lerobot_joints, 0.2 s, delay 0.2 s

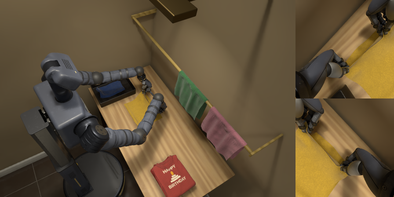R joints 42 5 -41 59 27 -73 28, 605 -48 876, -34 7 -94, 94 11 -33, 0, tips 15 41 125, 22 50 126, 3 49 126, -12 47 122, -27 49 109. L joints 46 10 -35 51 37 -71 -2, 632 137 877, -34 3 -94, -87 36 33, 0, tips 15 -40 125, 21 -51 126, 4 -49 126, -13 -47 122, -28 -49 109. Torso joints 836. Base. Camera -33 -696 2248, 38 45 -81, 80 -60 4
{"right_j1.pos": 42.4, "right_j2.pos": 5.0, "right_j3.pos": -41.2, "right_j4.pos": 59.3, "right_j5.pos": 26.6, "right_j6.pos": -73.1, "right_j7.pos": 27.8, "right_grip.pos": 0, "right_thumb_x.pos": 15.4, "right_thumb_y.pos": 41.3, "right_thumb_z.pos": 125.2, "right_index_x.pos": 22.3, "right_index_y.pos": 50.0, "right_index_z.pos": 125.6, "right_middle_x.pos": 3.1, "right_middle_y.pos": 49.2, "right_middle_z.pos": 125.9, "right_ring_x.pos": -12.4, "right_ring_y.pos": 47.1, "right_ring_z.pos": 121.7, "right_little_x.pos": -27.2, "right_little_y.pos": 48.8, "right_little_z.pos": 109.0, "left_j1.pos": 45.9, "left_j2.pos": 10.5, "left_j3.pos": -35.2, "left_j4.pos": 50.9, "left_j5.pos": 37.5, "left_j6.pos": -70.5, "left_j7.pos": -1.9, "left_grip.pos": 0, "left_thumb_x.pos": 15.3, "left_thumb_y.pos": -40.1, "left_thumb_z.pos": 125.0, "left_index_x.pos": 21.4, "left_index_y.pos": -51.0, "left_index_z.pos": 125.8, "left_middle_x.pos": 4.1, "left_middle_y.pos": -48.6, "left_middle_z.pos": 126.4, "left_ring_x.pos": -12.7, "left_ring_y.pos": -47.3, "left_ring_z.pos": 121.9, "left_little_x.pos": -28.1, "left_little_y.pos": -49.4, "left_little_z.pos": 108.7, "t1.pos": 835.6, "forward.pos": 0.0, "left.pos": 0.0, "turn_left.pos": 0.0}

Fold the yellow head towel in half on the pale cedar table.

{"right_j1.pos": 46.5, "right_j2.pos": 2.4, "right_j3.pos": -40.7, "right_j4.pos": 51.6, "right_j5.pos": 28.7, "right_j6.pos": -76.3, "right_j7.pos": 25.7, "right_grip.pos": 0, "right_thumb_x.pos": 17.3, "right_thumb_y.pos": 62.7, "right_thumb_z.pos": 117.5, "right_index_x.pos": 19.9, "right_index_y.pos": 37.9, "right_index_z.pos": 120.8, "right_middle_x.pos": 4.1, "right_middle_y.pos": 43.2, "right_middle_z.pos": 122.8, "right_ring_x.pos": -12.4, "right_ring_y.pos": 47.6, "right_ring_z.pos": 121.7, "right_little_x.pos": -27.1, "right_little_y.pos": 48.8, "right_little_z.pos": 109.0, "left_j1.pos": 50.8, "left_j2.pos": 7.4, "left_j3.pos": -36.1, "left_j4.pos": 41.9, "left_j5.pos": 37.5, "left_j6.pos": -73.2, "left_j7.pos": -3.5, "left_grip.pos": 0, "left_thumb_x.pos": 16.2, "left_thumb_y.pos": -50.8, "left_thumb_z.pos": 121.4, "left_index_x.pos": 20.4, "left_index_y.pos": -43.8, "left_index_z.pos": 123.3, "left_middle_x.pos": 4.2, "left_middle_y.pos": -43.7, "left_middle_z.pos": 123.8, "left_ring_x.pos": -12.7, "left_ring_y.pos": -47.2, "left_ring_z.pos": 121.9, "left_little_x.pos": -28.0, "left_little_y.pos": -49.2, "left_little_z.pos": 108.7, "t1.pos": 835.5, "forward.pos": 0.2, "left.pos": 0.0, "turn_left.pos": 0.0}
